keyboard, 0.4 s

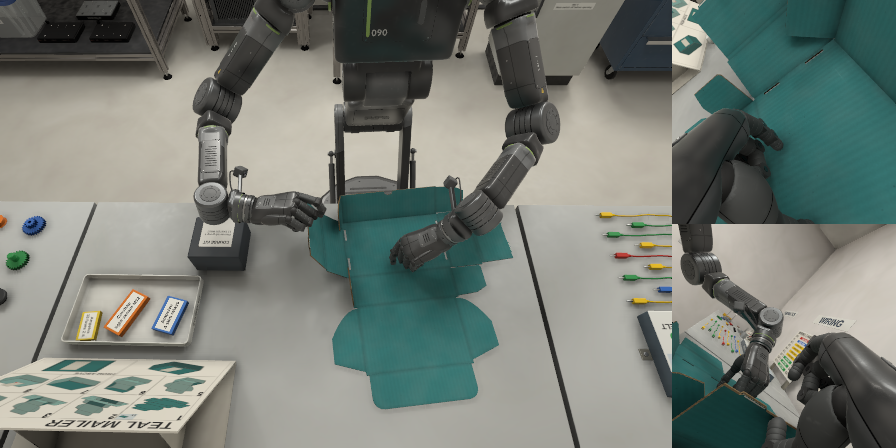R -57 751 453, 73 67 -15, 67 -74 0, 25, tips 17 19 106, 16 75 107, 6 43 74, -10 40 66, -21 40 60. L 168 874 424, -1 100 0, 98 1 17, 53, tips 15 1 124, 14 -91 125, 6 -44 72, -10 -41 65, -21 -39 58. Base. Camera 1740, -1 86 51, 100 2 0

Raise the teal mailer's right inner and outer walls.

R> d40 r11 w3 i2 q1 j2 x1 thumb -1 -1 1 L> x2
